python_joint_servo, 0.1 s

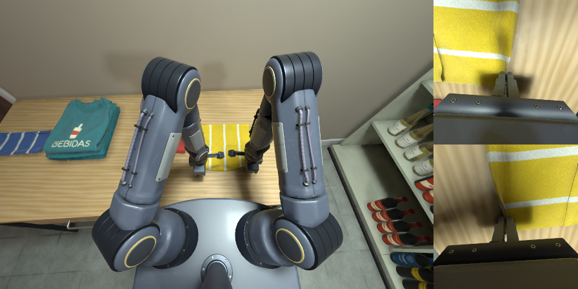R joints -24 60 -23 123 -30 0 -49, 359 -147 813, 6 0 -100, 100 0 6, 4. L joints -36 64 -20 120 -24 4 -41, 351 70 813, 6 0 -100, -100 0 -6, 3. Torso joints 595. Base. Head 0 60. Camera 38 0 1592, 49 0 -87, 0 -100 0
right.servo_j([-0.421, 1.040, -0.409, 2.148, -0.528, 0.007, -0.848])
right.gripper.move(0.004)
left.servo_j([-0.625, 1.116, -0.349, 2.095, -0.422, 0.062, -0.709])
left.gripper.move(0.003)
torso.move(0.595)
base.move(0.000, 0.000, 0.000)
head.move(-0.002, 1.052)

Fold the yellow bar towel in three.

right.servo_j([-0.413, 1.046, -0.406, 2.137, -0.530, 0.009, -0.850])
right.gripper.move(0.000)
left.servo_j([-0.619, 1.126, -0.352, 2.088, -0.423, 0.056, -0.710])
left.gripper.move(0.000)
head.move(0.000, 1.052)
